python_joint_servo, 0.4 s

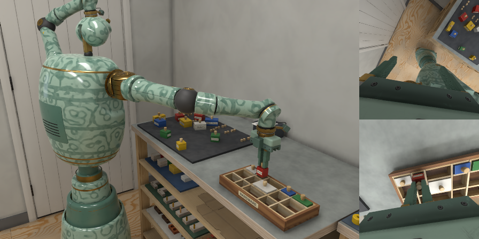R joints 104 93 -108 48 127 -97 4, 253 -780 98, 0 0 -100, -34 -94 0, 13. L joints 168 51 -105 110 -94 142 -172, 286 239 485, 10 0 -100, 0 -100 0, 110. Torso joints 335. Base. Camera -788 -1243 680, 72 60 -34, 64 -77 -1
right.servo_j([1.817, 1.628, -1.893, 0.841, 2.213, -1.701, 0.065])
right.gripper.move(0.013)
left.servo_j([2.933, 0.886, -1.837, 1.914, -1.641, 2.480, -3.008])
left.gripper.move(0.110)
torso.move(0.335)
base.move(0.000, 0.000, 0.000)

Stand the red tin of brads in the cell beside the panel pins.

right.servo_j([1.793, 1.621, -1.921, 0.833, 2.231, -1.651, 0.038])
right.gripper.move(0.000)
